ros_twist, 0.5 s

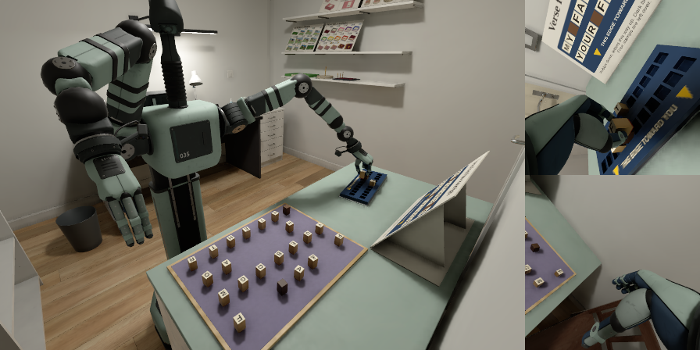R 483 -290 303, 0 0 -100, 100 0 0, 81, tips 13 -10 103, 18 89 104, 3 90 105, -11 90 102. L 446 652 65, -3 20 -98, -98 -22 -1, 7, tips 13 -26 104, 13 -53 105, 5 -38 53, -9 -36 48. Base. Camera 885 -354 561, -67 60 -45, 67 74 -1

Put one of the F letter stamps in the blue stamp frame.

right_twist: {linear: {x: 0.000, y: -0.001, z: 0.000}, angular: {x: 0.00, y: 0.00, z: 0.00}}
right_gripper: {position: 0.081}
right_thumb: {thumb_x: 0.000, thumb_y: 0.000, thumb_z: 0.000}
right_index: {index_x: 0.000, index_y: 0.000, index_z: 0.000}
right_middle: {middle_x: 0.000, middle_y: 0.000, middle_z: 0.000}
right_ring: {ring_x: 0.000, ring_y: 0.000, ring_z: 0.000}
left_twist: {linear: {x: -0.122, y: -0.025, z: 0.012}, angular: {x: 0.44, y: 0.09, z: 0.00}}
left_gripper: {position: 0.000}
left_thumb: {thumb_x: 0.000, thumb_y: 0.000, thumb_z: 0.000}
left_index: {index_x: 0.000, index_y: 0.000, index_z: 0.000}
left_middle: {middle_x: 0.000, middle_y: 0.000, middle_z: 0.000}
left_ring: {ring_x: 0.000, ring_y: 0.000, ring_z: 0.000}
cmd_vel: {linear: {x: 0.000, y: 0.000}, angular: {z: 0.000}}
